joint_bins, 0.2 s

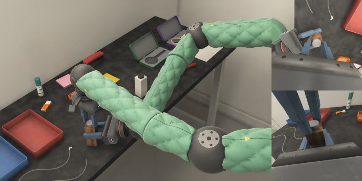R joints 64 46 -90 98 -15 -67 -78, 940 -282 62, 95 -23 -21, -24 -97 0, 40. L joints 79 -11 -80 43 74 -89 -80, 929 -280 115, 0 0 -100, 73 -68 0, 37. Torso joints 744. Camera 823 632 986, -6 -77 -63, -99 10 -3

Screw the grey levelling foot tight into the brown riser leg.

128 128 128 128 128 128 128 69 128 127 130 127 126 127 213 85 127
